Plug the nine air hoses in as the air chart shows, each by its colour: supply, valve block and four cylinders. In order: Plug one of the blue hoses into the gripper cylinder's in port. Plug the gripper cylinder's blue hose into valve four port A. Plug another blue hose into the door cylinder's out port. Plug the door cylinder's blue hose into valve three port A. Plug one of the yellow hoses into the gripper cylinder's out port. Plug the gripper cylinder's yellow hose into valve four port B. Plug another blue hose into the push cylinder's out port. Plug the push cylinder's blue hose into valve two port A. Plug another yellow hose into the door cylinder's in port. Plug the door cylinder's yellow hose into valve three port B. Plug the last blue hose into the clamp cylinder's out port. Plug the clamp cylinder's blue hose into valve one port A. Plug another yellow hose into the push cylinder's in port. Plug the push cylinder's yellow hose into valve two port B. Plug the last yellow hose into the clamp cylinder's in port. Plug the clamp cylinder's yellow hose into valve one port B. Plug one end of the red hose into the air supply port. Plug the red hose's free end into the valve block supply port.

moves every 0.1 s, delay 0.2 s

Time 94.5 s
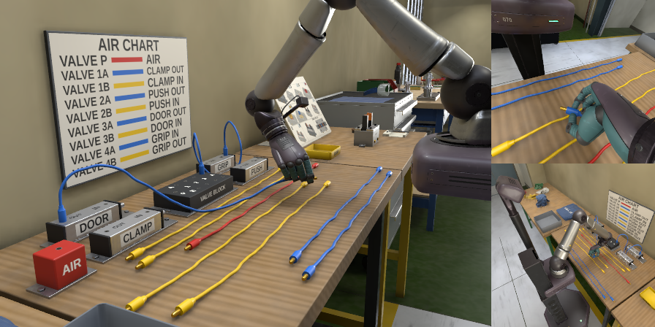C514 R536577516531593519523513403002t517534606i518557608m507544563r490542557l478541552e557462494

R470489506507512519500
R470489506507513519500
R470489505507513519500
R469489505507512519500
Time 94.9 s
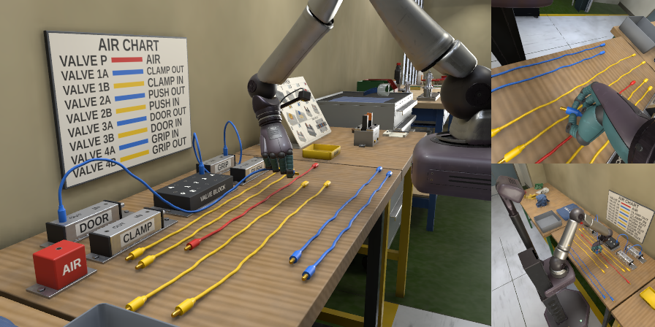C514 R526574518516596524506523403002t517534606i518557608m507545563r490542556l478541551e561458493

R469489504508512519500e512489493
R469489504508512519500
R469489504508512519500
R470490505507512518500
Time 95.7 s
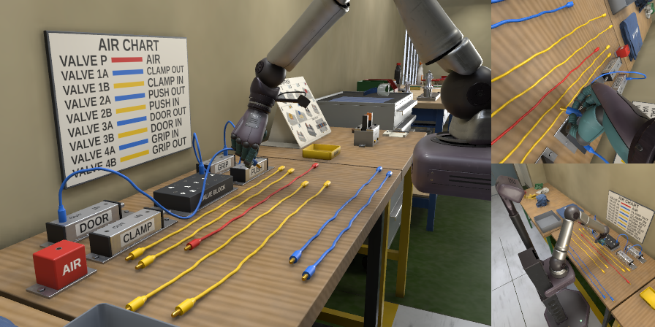C514 R502567522484590541465533413002t517534606i518557608m507545563r490542556l478541551e570450490

R469490504507512519500e504499508
R469490505508512519500e504500518
R476497504507511514500e505503537
R487504503505508508500e509507559
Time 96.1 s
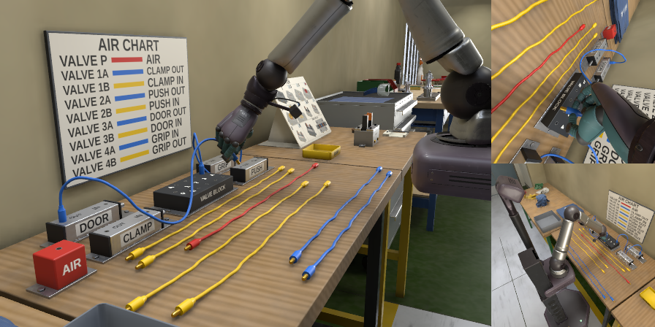C514 R489563524471580552445530422002t517534606i518557608m507545563r490542556l478541551e572449492

R490500503503505507500e515512572
R490493504502503507500e516514565
R488489504502503508500e512514550
R490492502502503507500
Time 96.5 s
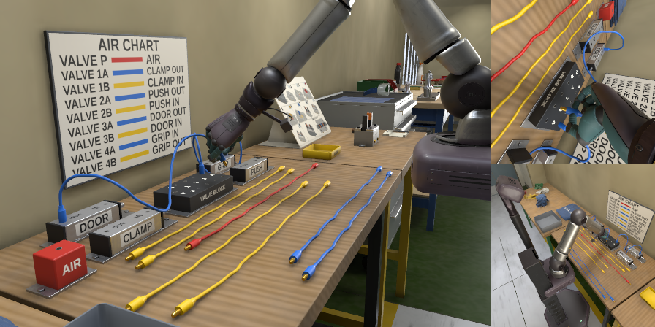C514 R483564525468573561433528431002t517534606i518557608m507545563r490542556l478541551e574451508

R491496501502503506500
R492498502502503506500
R488501505503504507500
R482505509504508512500
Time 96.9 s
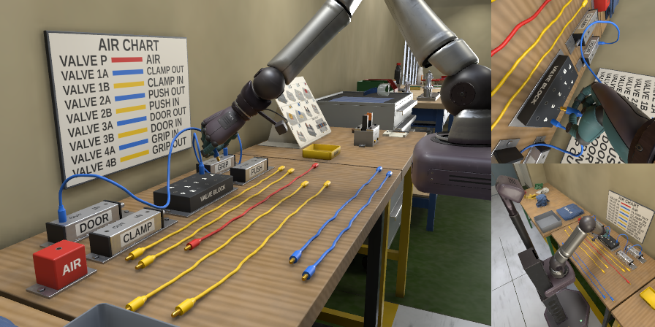C514 R478561527464568564428524435002t517534606i518557608m507545563r490542556l478541551e578455523

R476510514506510516500
R475514517507512518500e481553538
R478516518507512518500e479553530
R483517516507511517500
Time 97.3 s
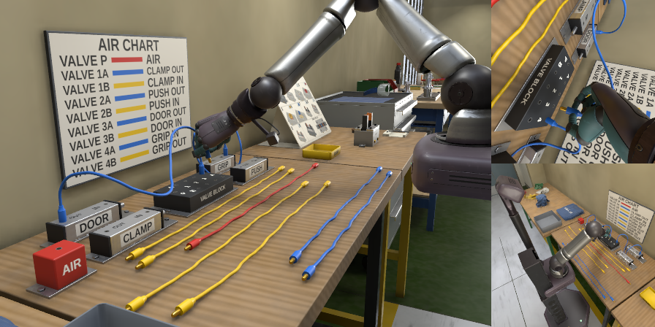C514 R472562530462560570420517442002t517534606i518557608m507545563r490542556l478541551e575465533

R487516514506509515500
R491512510505506511500
R495508506503504507500
R498503503
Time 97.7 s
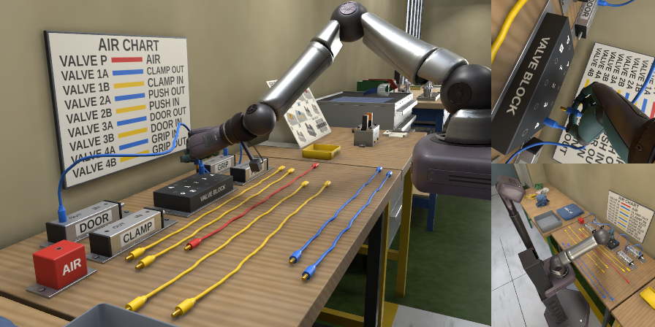C514 R465568536462547580411505455002t517534606i518557608m507545563r490542556l478541551e568482541

hold
hold
hold
hold
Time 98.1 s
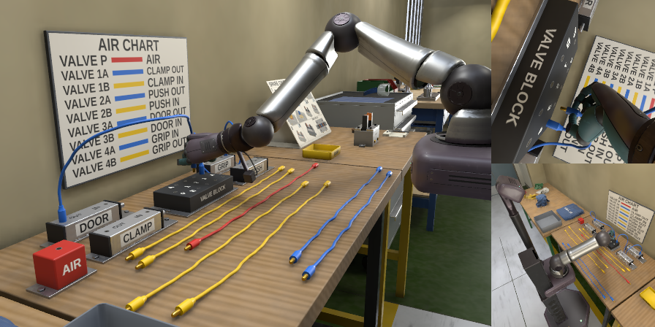C514 R463570538462542582409500458002t517534606i518557608m507545563r490542556l478541551e565486542

hold
R501501500
R501503500498500501500
R501505499497500501500
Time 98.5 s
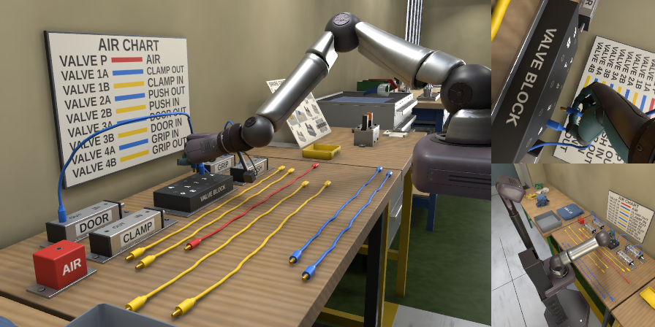C514 R463570538462542582409500458002t517534606i518557608m507545563r490542556l478541551e565486542

R501505499496500501500
R501505499
R501505500
R501504500499500500500
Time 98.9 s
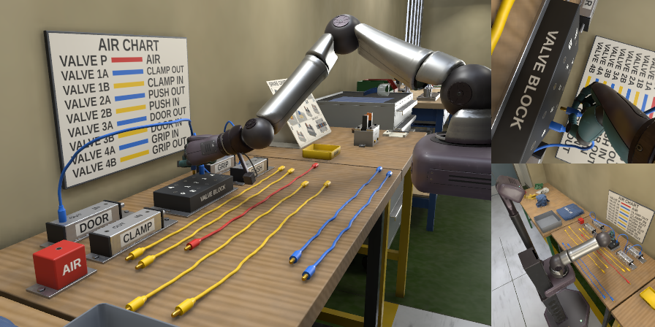C514 R463572538462544581409498458002t517534606i518557608m507545563r490542556l478541551e565488543

R501503500
R501502500
R501502500
R501502500
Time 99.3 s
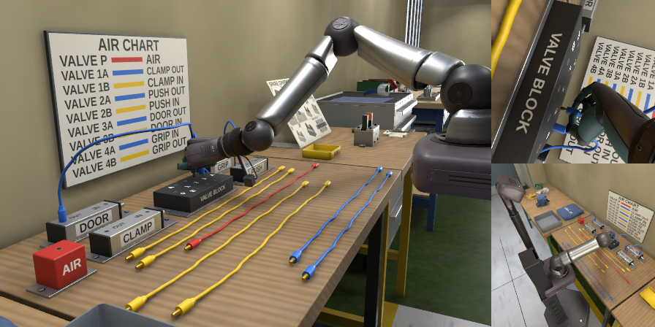C514 R463573538462545580409498458002t517534606i518557608m507545563r490542556l478541551e565489543

R501502500
R501503500
R501505501e499509503
R501506502e500509504
